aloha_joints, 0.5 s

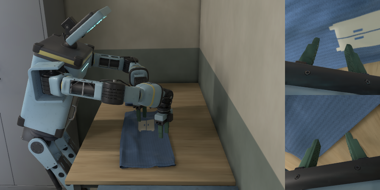R joints 111 30 -108 78 95 -74 -104, 568 -194 95, -1 0 -100, 48 88 0, 54. L joints 99 14 -92 94 79 -86 53, 447 5 96, 0 -1 -100, 47 88 -1, 54. Torso joints 458. Base. Camera 529 -1630 831, -4 94 -34, 100 3 -3
[1.723, 0.249, -1.601, 1.648, 1.376, -1.497, 0.919, 0.49, 1.931, 0.518, -1.877, 1.362, 1.651, -1.284, -1.810, 0.49, 0.458, 0.000, 0.000, 0.000]

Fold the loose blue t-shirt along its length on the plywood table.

[1.691, 0.064, -1.611, 1.585, 1.342, -1.505, 1.306, 0.49, 1.907, 0.450, -1.861, 1.368, 1.626, -1.276, -1.992, 0.49, 0.457, 0.000, 0.000, 0.000]
